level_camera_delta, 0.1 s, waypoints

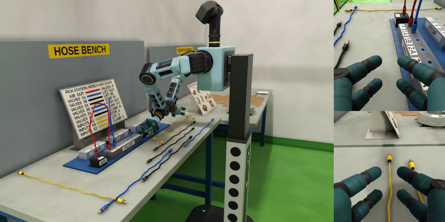R 88 491 1865, 40 39 83, 90 0 -44, 20, tips 19 -18 131, 19 18 131, -19 18 131, -19 -18 131. L -138 490 1400, -47 39 -79, -86 0 51, 20, tips 19 18 131, 19 -18 131, -19 -18 131, -19 18 131. Base. Camera 574, -1 25 97, 100 2 0

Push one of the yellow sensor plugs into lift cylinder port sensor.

R501500500500501500501t500500500i500500500m500500500r500499500 L501500500500500500501t500500500i500500500m500499500r500500500 B501430500
